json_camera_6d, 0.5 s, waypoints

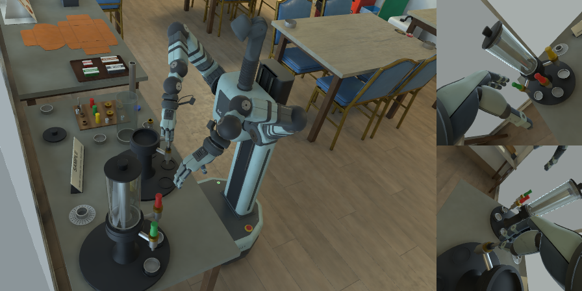R -190 -29 1381, -16 75 64, -1 65 -76, 0, tips 13 33 105, 21 43 105, 5 46 105, -8 35 51. L -84 94 1082, -16 73 67, 84 -26 48, 81, tips 13 10 103, 18 -89 104, 3 -89 105, -11 -90 102. Base. Camera 1939, 16 -73 -66
{"right": {"position": [-0.190, -0.029, 1.381], "rotation": [0.987, 0.129, 0.095, -0.012, 0.650, -0.760], "gripper": 0.000, "thumb": [0.013, 0.033, 0.105], "index": [0.021, 0.043, 0.105], "middle": [0.005, 0.046, 0.105], "ring": [-0.008, 0.035, 0.051]}, "left": {"position": [-0.084, 0.094, 1.082], "rotation": [-0.520, -0.636, 0.570, 0.840, -0.258, 0.478], "gripper": 0.081, "thumb": [0.013, 0.010, 0.103], "index": [0.018, -0.089, 0.104], "middle": [0.003, -0.089, 0.105], "ring": [-0.011, -0.090, 0.102]}, "base": [0.000, 0.000, 0.000]}

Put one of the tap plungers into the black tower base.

{"right": {"position": [-0.195, -0.007, 1.401], "rotation": [0.987, 0.129, 0.095, -0.012, 0.650, -0.760], "gripper": 0.000, "thumb": [0.013, 0.037, 0.103], "index": [0.020, 0.042, 0.105], "middle": [0.005, 0.043, 0.104], "ring": [-0.008, 0.035, 0.051]}, "left": {"position": [-0.084, 0.094, 1.082], "rotation": [-0.516, -0.637, 0.572, 0.842, -0.254, 0.477], "gripper": 0.081, "thumb": [0.013, 0.010, 0.103], "index": [0.018, -0.089, 0.104], "middle": [0.003, -0.089, 0.105], "ring": [-0.011, -0.090, 0.102]}, "base": [0.000, 0.000, 0.000]}
